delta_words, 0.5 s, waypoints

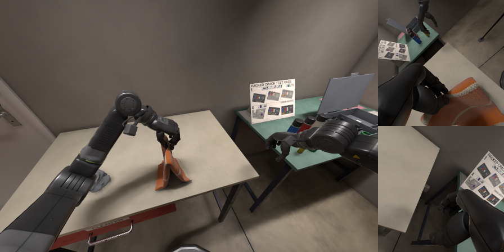R 366 432 352, 0 100 1, -11 -1 99, 50, tips 15 14 124, 21 79 126, 4 79 125, -12 80 122, -28 82 110. L -74 375 337, 1 100 1, -99 1 -14, 3, tips 16 -34 124, 22 -52 126, 3 -51 126, -13 -48 122, -28 -49 109. Base. Camera 712, 0 63 78, 100 0 0

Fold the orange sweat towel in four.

R right 0 tipaway 0 open 1t500499500i500500500m500500500l500500500 L left 40 up 50 near 11 tipnear 1 cw 2 close 3t505456476i496527486m502513493r500501500l500499500 B500500500
